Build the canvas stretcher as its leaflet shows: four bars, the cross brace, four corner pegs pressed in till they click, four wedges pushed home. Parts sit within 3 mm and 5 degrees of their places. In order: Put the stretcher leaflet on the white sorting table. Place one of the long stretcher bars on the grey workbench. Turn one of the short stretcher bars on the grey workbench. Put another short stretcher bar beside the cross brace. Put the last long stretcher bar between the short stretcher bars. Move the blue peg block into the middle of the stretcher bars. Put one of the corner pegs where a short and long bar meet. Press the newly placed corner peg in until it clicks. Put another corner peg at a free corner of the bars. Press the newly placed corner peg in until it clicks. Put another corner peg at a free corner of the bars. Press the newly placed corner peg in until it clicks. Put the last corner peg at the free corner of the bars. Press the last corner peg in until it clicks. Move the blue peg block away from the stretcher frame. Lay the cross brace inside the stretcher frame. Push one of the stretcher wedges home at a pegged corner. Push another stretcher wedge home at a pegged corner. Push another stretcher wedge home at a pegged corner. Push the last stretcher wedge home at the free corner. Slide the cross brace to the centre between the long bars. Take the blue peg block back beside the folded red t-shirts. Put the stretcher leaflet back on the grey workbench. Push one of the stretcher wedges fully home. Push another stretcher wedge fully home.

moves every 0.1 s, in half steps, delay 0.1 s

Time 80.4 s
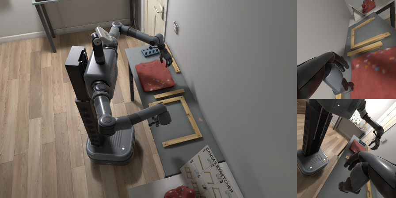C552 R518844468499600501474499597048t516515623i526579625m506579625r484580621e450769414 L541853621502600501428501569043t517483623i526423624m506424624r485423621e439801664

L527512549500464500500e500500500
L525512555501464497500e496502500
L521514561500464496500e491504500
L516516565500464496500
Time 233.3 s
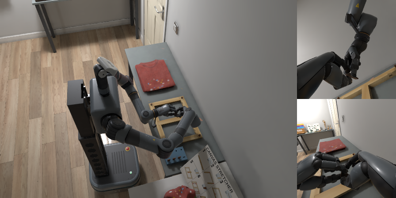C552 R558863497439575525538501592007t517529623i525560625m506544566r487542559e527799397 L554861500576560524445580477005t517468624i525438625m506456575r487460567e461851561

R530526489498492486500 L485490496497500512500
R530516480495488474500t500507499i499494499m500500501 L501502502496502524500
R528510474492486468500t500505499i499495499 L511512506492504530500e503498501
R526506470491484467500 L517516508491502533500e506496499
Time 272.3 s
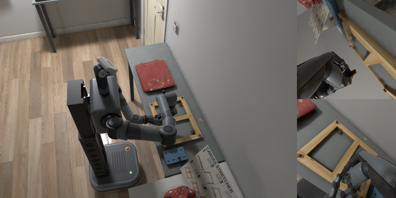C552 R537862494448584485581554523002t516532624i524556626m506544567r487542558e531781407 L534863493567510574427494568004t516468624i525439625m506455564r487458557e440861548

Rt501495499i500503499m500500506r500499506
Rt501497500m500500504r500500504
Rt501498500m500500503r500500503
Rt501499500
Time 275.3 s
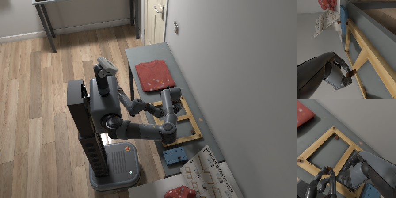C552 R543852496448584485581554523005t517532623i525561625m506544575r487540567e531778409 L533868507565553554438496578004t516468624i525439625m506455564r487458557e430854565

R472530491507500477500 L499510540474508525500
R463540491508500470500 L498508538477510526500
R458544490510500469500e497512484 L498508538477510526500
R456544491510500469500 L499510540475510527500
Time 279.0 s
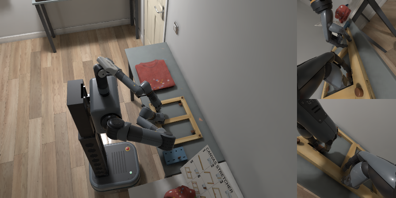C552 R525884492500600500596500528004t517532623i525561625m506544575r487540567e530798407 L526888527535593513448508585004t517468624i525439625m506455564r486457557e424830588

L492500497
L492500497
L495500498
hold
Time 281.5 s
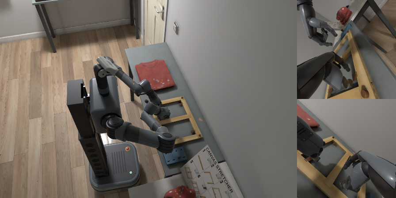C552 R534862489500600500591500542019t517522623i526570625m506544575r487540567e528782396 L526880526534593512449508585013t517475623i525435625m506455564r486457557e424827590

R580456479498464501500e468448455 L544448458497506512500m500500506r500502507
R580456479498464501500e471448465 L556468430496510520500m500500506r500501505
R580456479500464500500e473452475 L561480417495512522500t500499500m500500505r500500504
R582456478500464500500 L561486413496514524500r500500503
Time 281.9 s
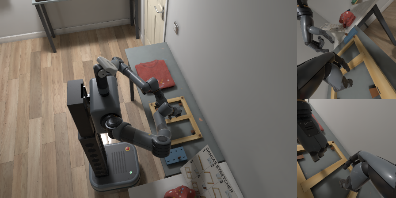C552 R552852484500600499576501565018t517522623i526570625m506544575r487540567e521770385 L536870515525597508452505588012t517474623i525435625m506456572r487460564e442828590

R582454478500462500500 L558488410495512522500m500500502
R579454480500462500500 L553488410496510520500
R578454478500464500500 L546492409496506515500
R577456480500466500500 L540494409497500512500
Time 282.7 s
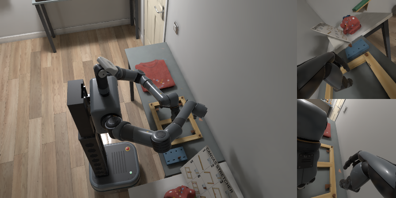C552 R587832475500600499531501595018t517522623i526570625m506544575r487540567e520763389 L555868473501600502456499590011t517473623i525435625m506456575r487460567e485833562

R522486495500488500500 L512506396498484496500
R508494498500496500500 L510506397498484496500
L512506396499482498500
L512506396499482498500
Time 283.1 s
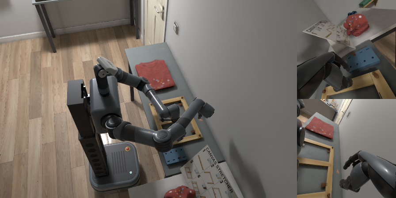C552 R591830474500600500524500597018t517522623i526570625m506544575r487540567e523767391 L558869450501600502446499584011t517473623i525435625m506456575r487460567e493835544

L512508396498484496500
R500498500 L512508400498484496500
L511510423498486496500e510480431
L507512448499490498500e513476461
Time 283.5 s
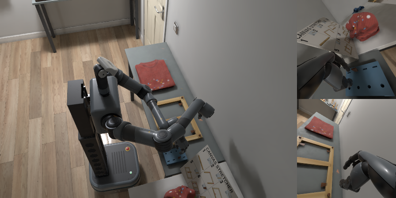C552 R591829474500600500524500597018t517522623i526570625m506544575r487540567e523767391 L560871427501600502436499577011t517473623i525435625m506456575r487460567e497833523

L504508476e511482486
L501504493497498499500e508488503
Le506490508
hold
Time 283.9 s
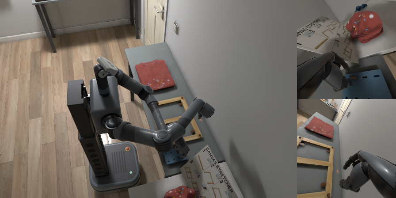C552 R591829474500600500524500597018t517522623i526570625m506544575r487540567e523767391 L561873422501600502434499575011t517473623i525435625m506456575r487460567e499828518

Le504494505
hold
hold
L500500500
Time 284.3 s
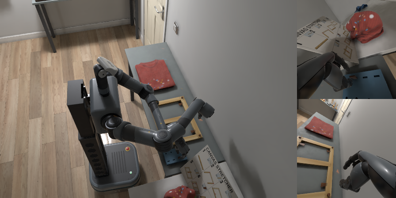C552 R591829474500600500524500597018t517522623i526570625m506544575r487540567e523766391 L561873422501600502434500575011t517473623i525435625m506456575r487460567e500827519

hold
Re502516495 L500500500
Re503534488
Re504546485
Re502550486
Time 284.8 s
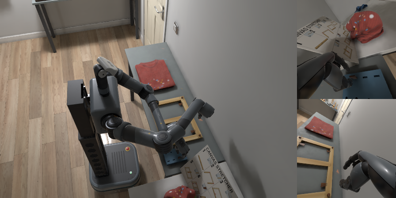C552 R591829474500600500524500597018t517522623i526570625m506544575r487540567e523770390 L561873422501600501434500575011t517473623i525435625m506456575r487460567e500827519

Re506552493
Re505552496
Re503554497
Re502554499
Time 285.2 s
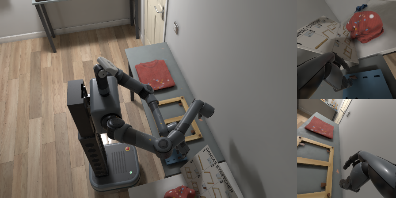C552 R591829474500600500524500597018t517522623i526570625m506544575r487540567e524781388 L561873422501600501434500575011t517473623i525435625m506456575r487460567e500827519

R499500498e501538502 Le498504501
hold
R500498500
hold
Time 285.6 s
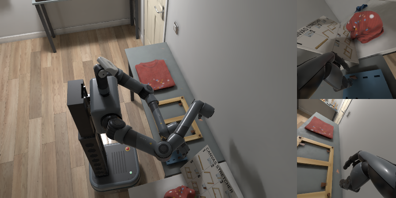C552 R591829474500600500524500597018t517522623i526570625m506544575r487540567e524789388 L561873422501600501434500575011t517473623i525435625m506456575r487460567e500827519

hold
L501516497e505492502
L502530495e509486500
L501532497500498500500e506490499
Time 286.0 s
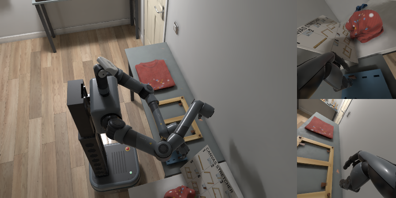C552 R591829474500600500524500597018t517522623i526570625m506544575r487540567e524789388 L561875422501600502434500575011t517473623i525435625m506456575r487460567e501826518

L500526500498498501500e503496501
L498514501e501498502
L498504501
hold
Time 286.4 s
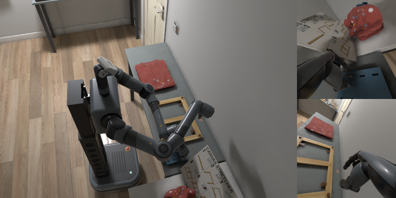C552 R591829474500600500524500597018t517522623i526570625m506544575r487540567e524789388 L561879422501600501433500574011t517473623i525435625m506456575r487460567e502825519

hold
Lt500498500i500504500
Lt500496500i500506500
Lt500496500i500506500
Lt500496500i500506499
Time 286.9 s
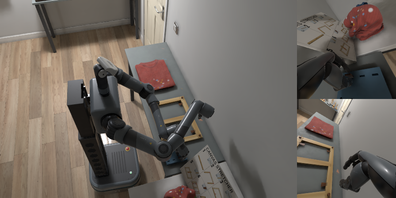C552 R591829474500600500524500597018t517522623i526570625m506544575r487540567e524789388 L561880422501600501433500574006t517470623i525439625m506456575r487460567e501825519

Lt500496500i500506499
Lt500496500i500505500
Lt500496500i500504500
Lt500496500i500504500
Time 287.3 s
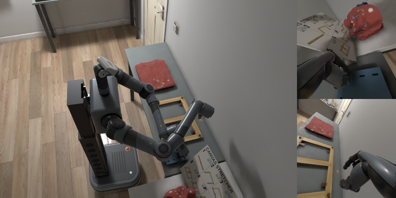C552 R591829474500600500524500597018t517522623i526570625m506544575r487540567e524789388 L561880422501600501433500574000t517465623i524446625m506456575r487460567e501825519

Lt500496500
Lt500499499i500502499
Lt500495498i499506497m500500498r500500498
Lt501494498m500500497r500500497
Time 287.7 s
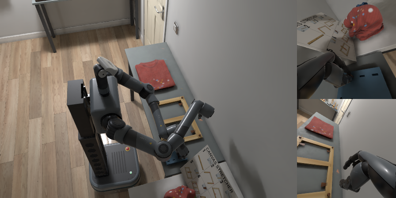C552 R591829474500600500524500597018t517522623i526570625m506544575r487540567e524789388 L561879422501600501433500574000t517464623i524447625m506456575r487460567e501825519

Lm500500497r500500497
Lm500500497r500500497
Lm500500497r500500497
Lm500500497r500500497
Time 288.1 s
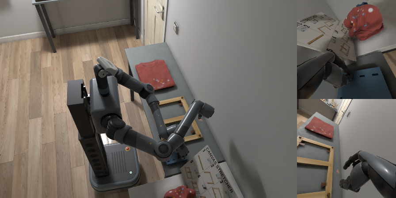C552 R591829474500600500524500597018t517522623i526570625m506544575r487540567e524789388 L561880422501600501433500574000t517463623i524448624m506456571r487459563e501825519

hold
L500498500m500500497r500499498
L500492500
L500484500
L500480500m500500498r500499499
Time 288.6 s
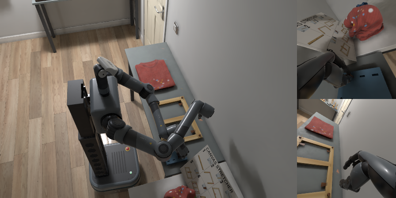C552 R591829474500600500524500597018t517522623i526570625m506544575r487540567e524789388 L561879422501600501433500574000t517463623i524448624m506456567r487459559e502824519

L500478500
L501464502
L500450504
L503448521503492503500
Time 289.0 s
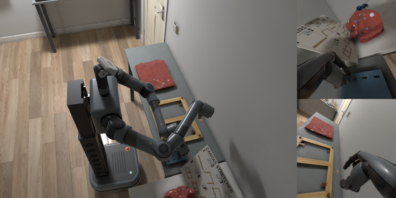C552 R591829474500600500524500597018t517522623i526570625m506544575r487540567e524789388 L561873422501600501433500574000t517463623i524448624m506456565r487458558e503823520

L508454541508482507500
L510472559509474509500
L512490569509470511500
L514500575510468513500
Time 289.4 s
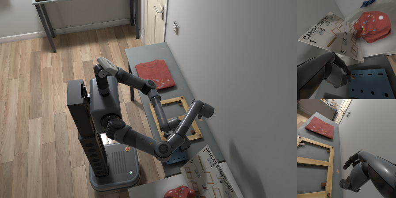C552 R591829474500600500524500597018t517522623i526570625m506544575r487540567e524789388 L562864430497600504425495565000t517463623i524448624m506456565r487458558e505820525

L514500575510466513500e503494530
R500500500 L512500574510468513500e504492529
L513500576511468515500
L512500574509468516500
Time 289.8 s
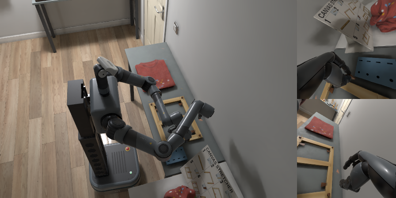C552 R591830474500600500524500597018t517522623i526570625m506544575r487540567e524789388 L565863447485599509412483544000t517463623i524448624m506456565r487458558e505819532

L514500575508468514500
L513500576508468514500
L513500577507468515500
L513500576505468515500
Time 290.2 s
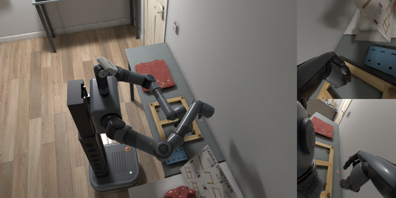C552 R591829474500600500524500597018t517522623i526570625m506544575r487540567e524789388 L567863463472596509406471520000t517463623i524448624m506456565r487458558e504819538

L513500576504468518500
L514498575503468516500
L513498576503468516500e498490525
L513500577503468516500
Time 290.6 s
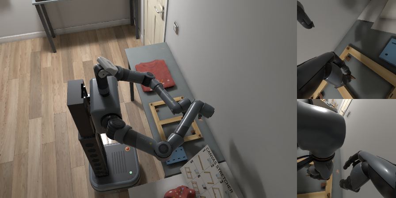C552 R591830474500600500524500597018t517522623i526570625m506544575r487540567e524789388 L570863480459591503409459496000t517463623i524448624m506456565r487458558e503819543

L513498577500468515500
L511498576499468516500
L512498578499468516500
L512500580496468515500
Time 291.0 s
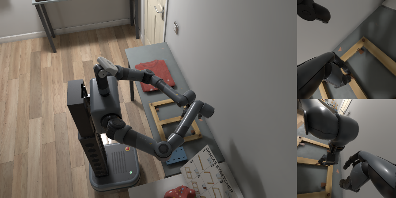C552 R591830474500600500524500597018t517522623i526570625m506544575r487540567e525789388 L572863497449585491419448474000t517463623i524448624m506456565r487458558e502818548

R499500503499498498500 L512500578496468515500
R491506513498496492500 L512500578496468515500
R480512524500492485500 L511498576496468515500
R472520535498488477500 L509498577495470513500
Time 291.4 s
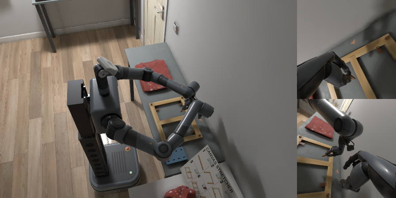C552 R591830475503600499522500598018t517522623i526570625m506544575r487540567e524790388 L574863514443578474434438457000t517463623i524448624m506456565r487458558e501817552

R466524542497486470500 L509498573495470513500
R464526547497484469500 L508500560496476511500
R464528547497484469500 L506500541497484508500
R464528547499484470500 L504500523498490505500
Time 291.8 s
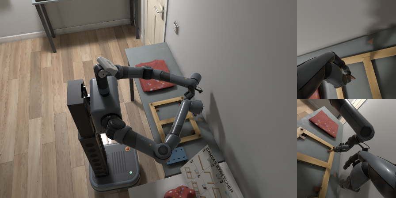C552 R585835484523597498512499599018t517522623i526570625m506544575r487540567e523792386 L576862529443571459451430448000t517463623i524448624m506456565r487458558e502814554

R464526547499484470500 L502498508
R463528545500484467500
R463528545500484467500
R462528548501484469500
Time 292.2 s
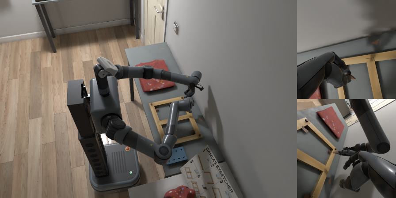C552 R578841494546589502499499600018t517522623i526570625m506544575r487540567e523797387 L577862532443569455455429446000t517463623i524448624m506456565r487458558e502813554

R464528547504484470500
R467528544506484469500
R465528544505484467500
R465528544505484467500 L500500500
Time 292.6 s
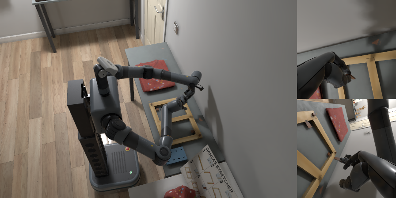C552 R570847505565576510486498599018t517522623i526570625m506544575r487540567e522808390 L577862532443569456455429446000t517463623i524448624m506456565r487458558e502813554

R466530546507484468500
R468530545507484468500 Lt503495499
R470530545506484469500
R477528541505484472500
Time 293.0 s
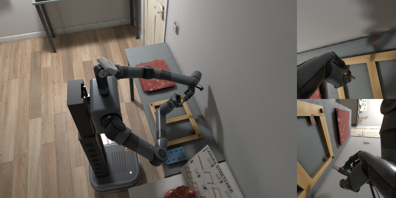C552 R563852516579557522474499597018t517522623i526570625m506544575r487540567e518822395 L577862532443569456455429446000t517463623i524448624m506456565r487458558e502813554

R489530538506486475500
R513526529
R532522518
R539518513
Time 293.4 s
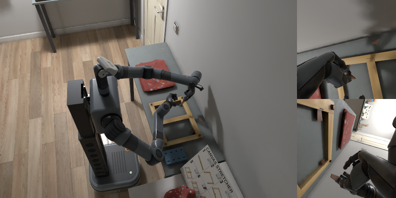C552 R561858524585543531465501594018t517522623i526570625m506544575r487540567e514833400 L577862532443569456455429446000t518463623i524448624m506456565r487458558e502813554

R532516512
R519510507
R508504503499500498500
hold
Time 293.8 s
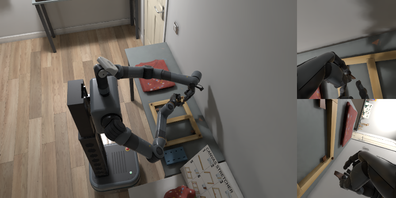C552 R568862527585543531465500594018t517522623i526570625m506544575r487540567e515833404 L577862532443569456455429446000t518463623i524448624m506456565r487458558e502813554

hold
Lt501495498
hold
hold
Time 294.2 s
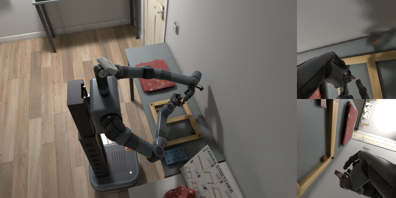C552 R569862527585542531465501594018t517522623i526570625m506544575r487540567e515833405 L577862532443569456455429446000t518463623i524448624m506456565r487458558e502813554

R504500500503496503500
R511502504506494504500
R513506505
R511506506500498500500
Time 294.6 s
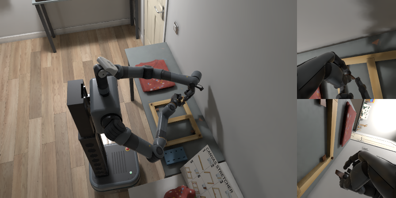C552 R570862527584543534463498593018t517522623i526570625m506544575r487540567e515833405 L577862532443569456455429446000t517463623i524448624m506456565r487458558e502813554

R511506506500498500500
R511504506
hold
hold
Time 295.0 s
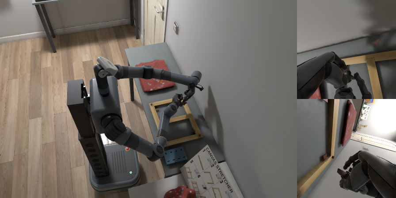C552 R573863529583543535462498592018t517522623i526570625m506544575r487540567e515833406 L577862532443569456455429446000t517463623i524448624m506456565r487458558e502813554

hold
Rt500504500i500496500
hold
Rt500504500i500496500
Rt500504500i500496500
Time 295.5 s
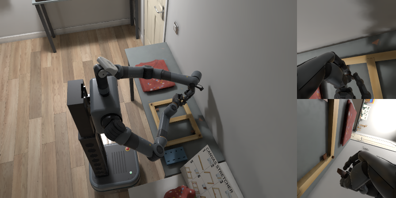C552 R573863529583543535462498592013t517525623i525566625m506544575r487540567e515833406 L577862532443569456455429446000t517463623i524448624m506456565r487458558e502813554

Ri500496500
R500500500t500503500i500496500
Rt500504500i500496500
Ri500496500
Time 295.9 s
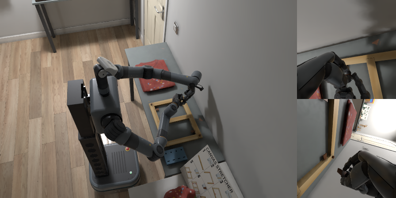C552 R573864528583543535462498592007t517529623i525562625m506544575r487540567e515833406 L577862532443569456455429446000t517463623i524448624m506456565r487458558e502813554

Rt500501500i500499500
Rt500504499i499496499m500500499r500500499
Rt501508498i500492497m500500497r500500497
Rt501510497i499490496
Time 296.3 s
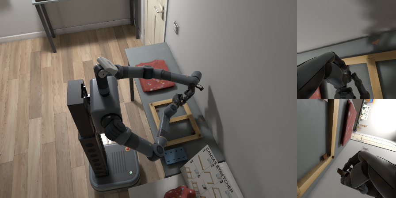C552 R573864529583543535462498592006t517530624i525561625m506544574r487540566e515833406 L577862532443569456455429446000t517463623i524448624m506456565r487458558e502813554

Rm500500497r500500497
Rt501511497i499490497m500500497r500500497
Rt502511497m500500497r500500497
Rm500500497r500500497
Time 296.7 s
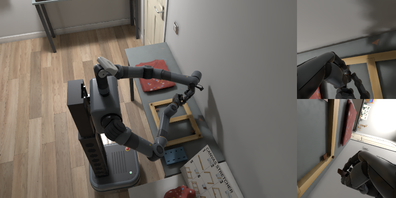C552 R573864528583543535462498592005t516531623i525560625m506544570r487540562e515833406 L577862532443569456455429446000t517463623i524448624m506456565r487458558e502813554

hold
Rm500500497r500501497 Lt500498499i500503499
Lt501500500i500501500
R500500500m500500497 Lt500501500i500499500
Rm500501498r500501499 Lt500502500i500498500
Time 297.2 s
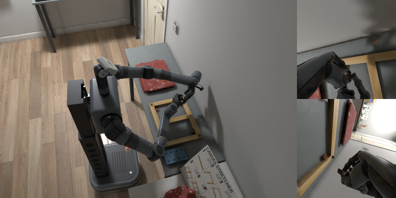C552 R573864529583543535462498592005t516531623i525560625m506544566r487541558e515833406 L577862532443569456455429446000t517463623i524447625m506456565r487458558e502813554

Lt500502500i500497500
Lt500503500i500497500
Lt500503500i500495500m500500502r500501502
Li500495500m500500506r500501504
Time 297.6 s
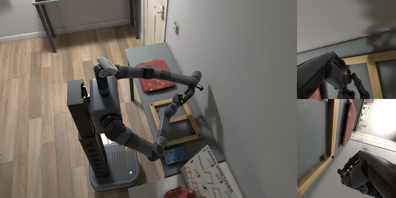C552 R573864529583543535462498592005t516531623i525560625m506545564r487542557e515833406 L577862532443569456455429446000t517466623i524444625m506456565r487458558e502813554

Lm500501507r500501505
Li500498500m500500506r500501505
Lt500500501m500500504r500501504
Lt500501501
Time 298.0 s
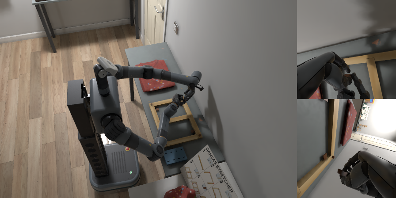C552 R573864529583543535462498592005t516531623i525560625m506545564r487542557e515833407 L577862532443569456455429446003t517468623i525440625m506457572r487459564e502813554

hold
Li500499500m500500501r500500501
Rt503510497m500500499r500501499
R494506496
R483518488
